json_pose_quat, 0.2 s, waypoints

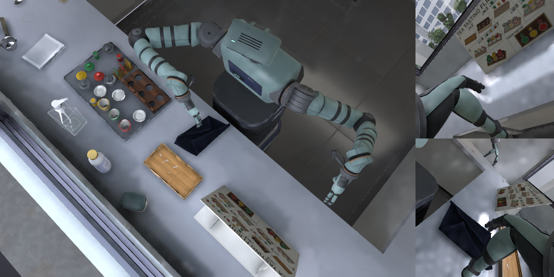R 382 -61 104, 0 0 -100, 24 97 0, 81, tips 13 -10 103, 18 89 104, 3 90 105. L 253 566 143, 0 -1 -100, -94 -34 0, 81, tips 13 10 103, 18 -89 104, 3 -89 105. Base. Camera 792 372 1479, -26 -22 -94, -68 73 2
{"right": {"position": [0.382, -0.061, 0.104], "rotation": [0.002, -0.120, -0.993, 0.002], "gripper": 0.081, "thumb": [0.013, -0.010, 0.103], "index": [0.018, 0.089, 0.104], "middle": [0.003, 0.090, 0.105]}, "left": {"position": [0.253, 0.566, 0.143], "rotation": [0.002, 0.818, -0.575, 0.004], "gripper": 0.081, "thumb": [0.013, 0.010, 0.103], "index": [0.018, -0.089, 0.104], "middle": [0.003, -0.089, 0.105]}, "base": [0.000, 0.000, 0.000]}

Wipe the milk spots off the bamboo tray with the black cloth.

{"right": {"position": [0.382, -0.063, 0.103], "rotation": [0.003, -0.120, -0.993, 0.000]}, "left": {"position": [0.253, 0.564, 0.144], "rotation": [0.001, 0.818, -0.575, 0.003]}, "base": [0.006, 0.039, -0.001]}
